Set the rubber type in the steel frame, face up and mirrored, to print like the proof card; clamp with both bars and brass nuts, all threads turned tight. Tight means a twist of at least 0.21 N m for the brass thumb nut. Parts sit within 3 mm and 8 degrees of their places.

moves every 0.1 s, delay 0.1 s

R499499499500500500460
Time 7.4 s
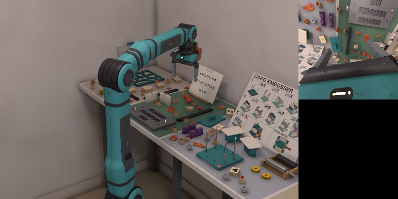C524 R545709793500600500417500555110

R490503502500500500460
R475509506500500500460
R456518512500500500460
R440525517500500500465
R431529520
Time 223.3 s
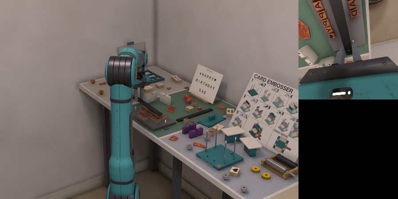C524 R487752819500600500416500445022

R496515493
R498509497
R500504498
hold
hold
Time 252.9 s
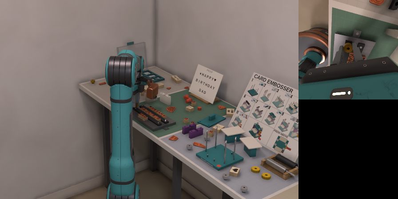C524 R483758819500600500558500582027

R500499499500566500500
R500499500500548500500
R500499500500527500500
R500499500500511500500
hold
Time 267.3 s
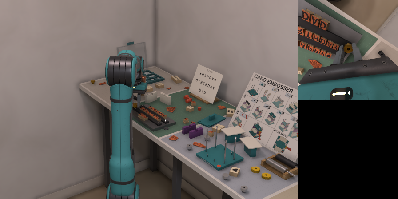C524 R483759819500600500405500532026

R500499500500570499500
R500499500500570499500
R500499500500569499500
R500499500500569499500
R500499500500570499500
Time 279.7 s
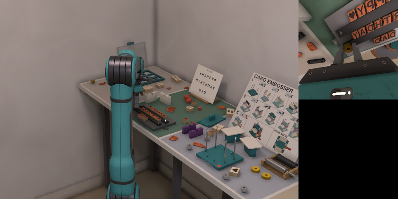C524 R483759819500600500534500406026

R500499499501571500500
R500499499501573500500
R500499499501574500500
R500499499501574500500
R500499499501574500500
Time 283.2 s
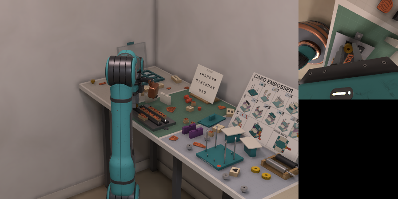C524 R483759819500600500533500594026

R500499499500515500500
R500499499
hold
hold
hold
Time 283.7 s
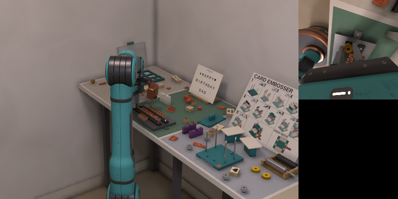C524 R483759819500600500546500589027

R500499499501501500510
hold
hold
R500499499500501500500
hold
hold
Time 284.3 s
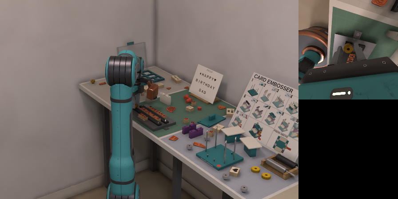C524 R483759819500600500547500588037

hold
R497483503500498500500
R492469511500496500500
R480464529501492500500
R468470546502488500500
R459482561502483499500
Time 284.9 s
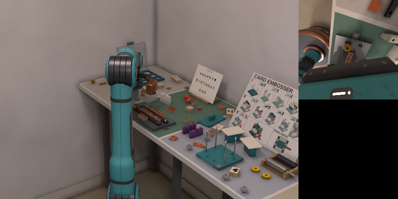C524 R481752823500600500543500590037

R454491567502480499500
R452496570502477500500
R451498570503476500500
R451499571503474500500
R451499571503473500500
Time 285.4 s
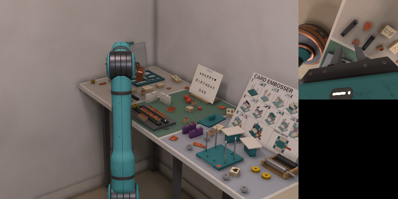C524 R463748849501600502517498598037

R451499571503472501500
R451499571503472501500
R451499571504473501500
R451499571504474501500
R451499571503475502500
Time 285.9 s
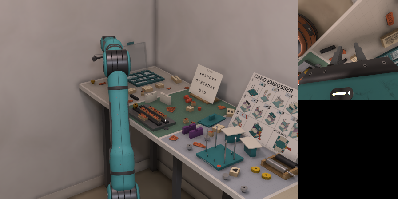C524 R443748878499600505479494598037

R451499571503477502500
R452499570502479502500
R454499566503482501500
R462499555502486501500
R471499541502490501500
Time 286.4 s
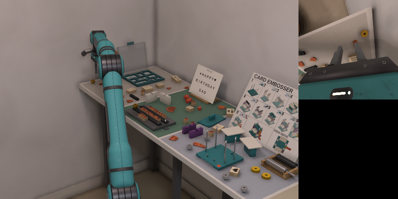C524 R423748906496600508450491586037

R483499524
R492499511
hold
hold
hold
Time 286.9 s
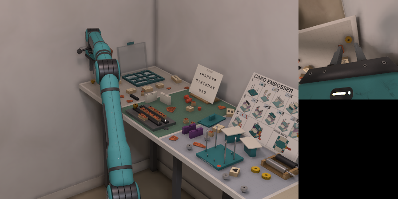C524 R416748917494599508443490581037

R500498499
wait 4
R501497499
hold
hold
R500497499
hold
hold
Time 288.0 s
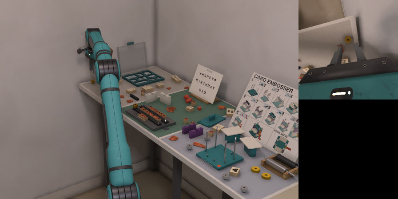C524 R416748918494599509443490581037

hold
R500513500
R499527501
R498538502
R498538501
R498531501
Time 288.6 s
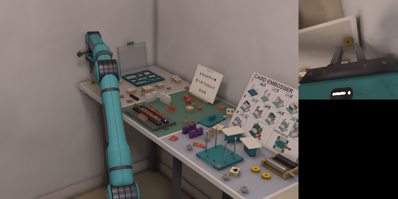C524 R415755918494599509443490581037

R499523500
R500514500
hold
hold
hold
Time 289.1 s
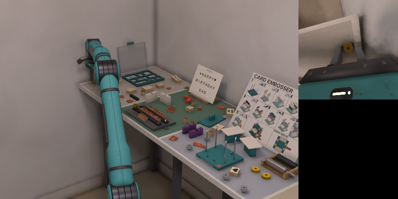C524 R415765919494599509443490581037

hold
R500498499500500500463
hold
hold
hold
hold
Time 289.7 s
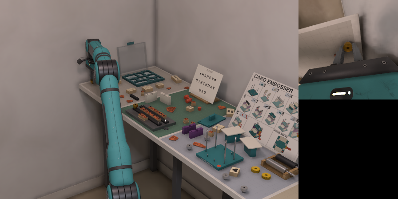C524 R415765919494599509443490581026

hold
R501481497
R503463495500499500500
R508444488500493500500
R515439479500486500500
R527452463500477500500
R539472447499470499500
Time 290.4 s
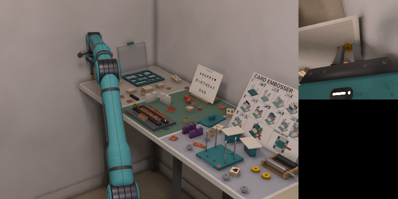C524 R417751916494599508438490578026

R548487436499464499500
R552495431499460499500
R554497429499456499500
R554498429499453498500
R554498429500449498500
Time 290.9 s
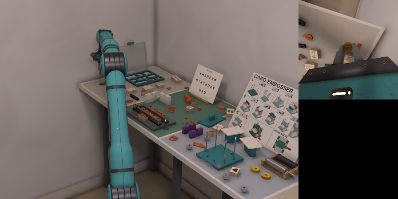C524 R435745893492600504408491539026

R554498429500447498500
R554498429500445498500
R554498429500443498500
R554498430500442498500
R555498430500441498500
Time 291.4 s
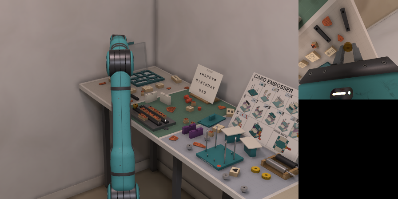C524 R457745865494600499406494467026

R555498430500441498500
R555498430501441499500
R554498430501442499500
R554498431501443499500
R554498431501445499500
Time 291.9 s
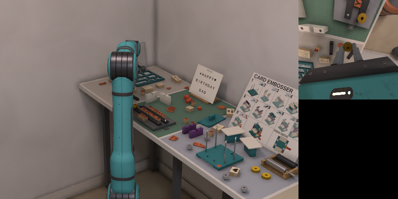C524 R479745837498600497460496408026

R555498431501447499500
R554498431501449500500
R554498431501451500500
R554498431501455500500
R554500432501458499500
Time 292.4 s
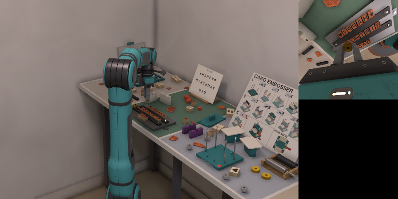C524 R501745810500600499533499406026

R551508436501463499500
R546518442500468499500
R533527458500477500500
R520529474500486500500
R509522489
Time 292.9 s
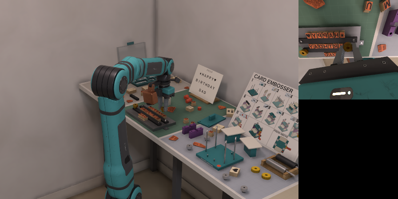C524 R520750785500600500575501433026

hold
hold
R500500499
hold
hold
hold
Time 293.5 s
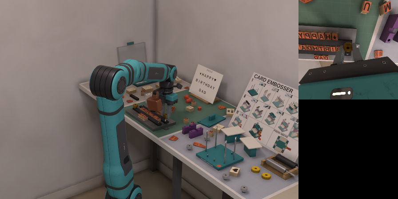C524 R522756782500600500578500438026

hold
R499499500
hold
hold
R499499500
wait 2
R499501498
R498504498
R498506498
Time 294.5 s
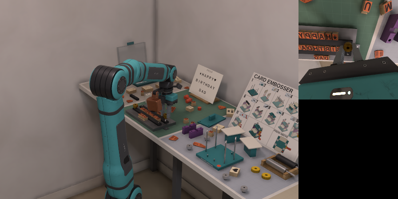C524 R522756783500600500578500438026

R499506498
hold
hold
hold
R499501499499521500500
R499500499499543500500
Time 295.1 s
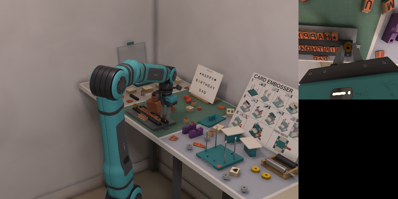C524 R522757782500600501578501438026

R499500500500561500500
R499500500500567500500
R499499501500569500500
R500498501501569500500
R500498501501570500500
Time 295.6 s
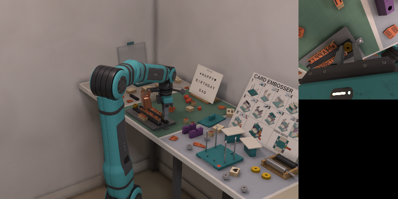C524 R522758782500600500515500401026

R500498501501570500500
R500498501500570500500
R500498500500570499500
R500498500500570499500
R500499500500570499500
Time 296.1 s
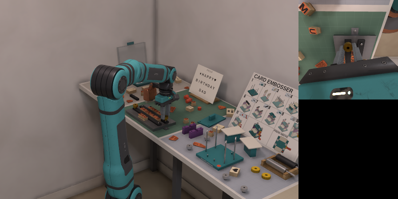C524 R522758783500600500427500432026

R500499500500570500500
R500499499500570500500
R500499499500569499500
R500499499500569499500
R500499499500570500500
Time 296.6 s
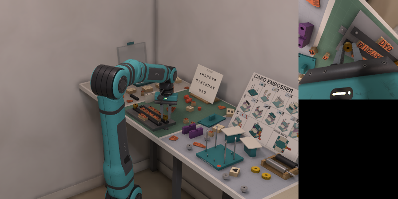C524 R522758783500600500403500523026

R500499499500570500500
R500499499500570500500
R499499498500570500500
R499499498500570500500
R499499499500570500500
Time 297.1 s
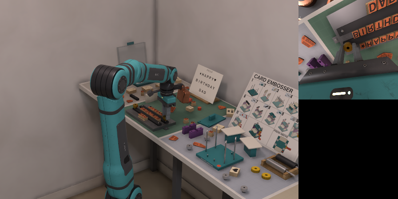C524 R523758783500600500465500594026

R498499499499569500500
R498499499499569500500
R498499499500570500500
R498499499500570500500
R498499499500570500500
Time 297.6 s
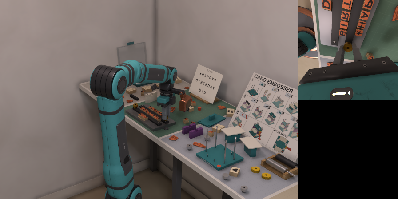C524 R523758782500600500558500582026

R498499500500570500500
R498499500500570500500
R498499500500566500500
R498499500500548500500
hold
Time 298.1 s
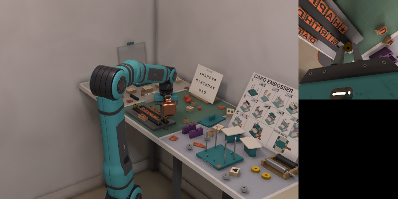C524 R522758782500600500600500498026

hold
hold
hold
hold
R499499500500500500511
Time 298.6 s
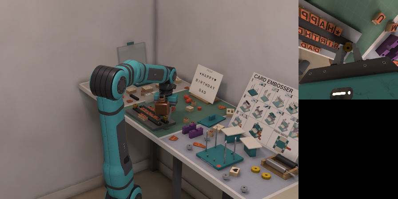C524 R522758782500600500597500475026

hold
hold
hold
R500499500500488500500
R500499501500467500500
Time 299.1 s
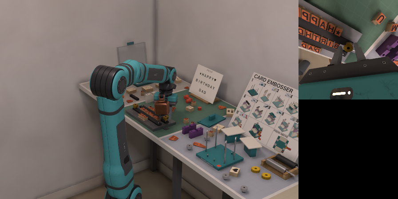C524 R522758782500600500597500475037

R500499501500448500500
R500499501500436500500
R500499500500432500500
R500499500500431500500
R500499499500431500500
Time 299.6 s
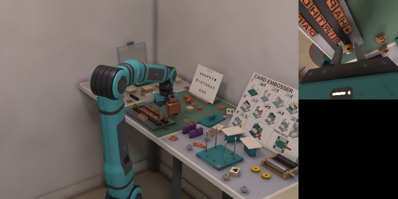C524 R522758783500600500592500539037

R499499499501430500500
R499499499501430500500
R499499499500430500500
R500499499500430500500
R500499499500430500500
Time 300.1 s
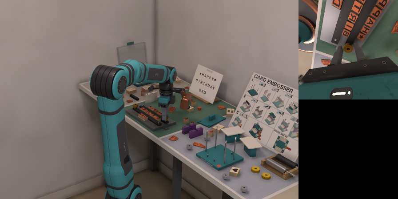C524 R522758783500600500519500598037

R500499499501430500500
R500499499501431500500
R500499499500431500500
R500499500500431500500
R499499500500430500500
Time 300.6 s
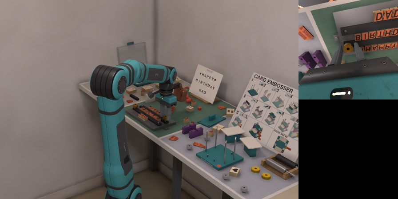C524 R522758782500600500430500571037

R499499499500430500500
R499499499500430500500
R500499499500430500500
R500499499500430501500
R500499499500430501500
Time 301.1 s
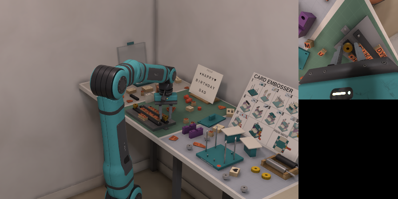C524 R522758783501600500402500481037

R500499499500431500500
R500499500500431500500
R500499500500430500500
R500499499500430500500
R499499499500430500500
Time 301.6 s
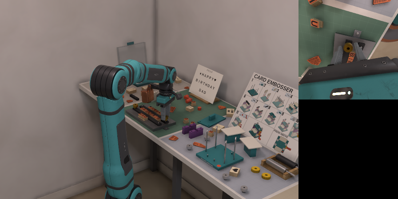C524 R522758783500600500461500408037

R499499499500430500500
R499499499500430500500
R500499500499430500500
R500499499499442500464
R500499500500463500500
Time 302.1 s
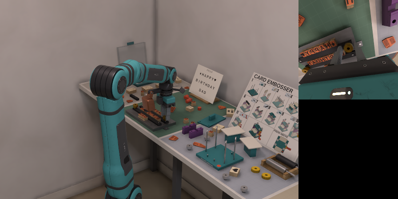C524 R522758783500600500555500416037

hold
R499499500
hold
R499499500500500500500
hold
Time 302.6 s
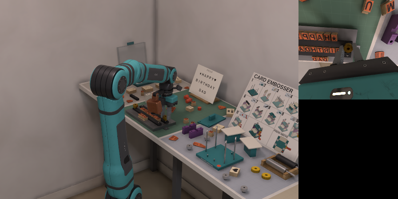C524 R522758782500600500579500438027

hold
R499499500500522500500
R499499500500544500500
R499499500500562500500
R499499499501568500500
R499499500501570500500
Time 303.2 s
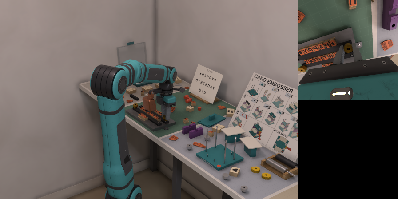C524 R522758783500600500544500410026

R499499500501571500500
R499499500501571500500
R499499500501571500500
R499499500501571500500
R499499500501571500500
